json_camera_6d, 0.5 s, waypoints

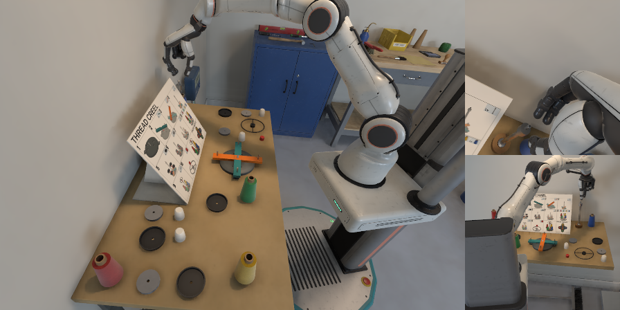R -224 -361 980, -6 74 67, -98 -18 12, 32, tips 22 40 176, 34 93 178, 9 93 177, -14 58 93, -30 56 84. Base. Camera 666, 8 -74 -66
{"arm": {"position": [-0.224, -0.361, 0.980], "rotation": [-0.211, 0.644, -0.735, -0.976, -0.184, 0.119], "gripper": 0.032, "thumb": [0.022, 0.040, 0.176], "index": [0.034, 0.093, 0.178], "middle": [0.009, 0.093, 0.177], "ring": [-0.014, 0.058, 0.093], "little": [-0.030, 0.056, 0.084]}, "base": [0.000, 0.000, 0.000]}

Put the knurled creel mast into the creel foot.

{"arm": {"position": [-0.233, -0.355, 0.992], "rotation": [-0.165, 0.643, -0.747, -0.984, -0.163, 0.077], "gripper": 0.034, "thumb": [0.021, 0.039, 0.176], "index": [0.034, 0.094, 0.178], "middle": [0.009, 0.094, 0.178], "ring": [-0.014, 0.057, 0.094], "little": [-0.030, 0.056, 0.084]}, "base": [0.000, 0.000, 0.000]}
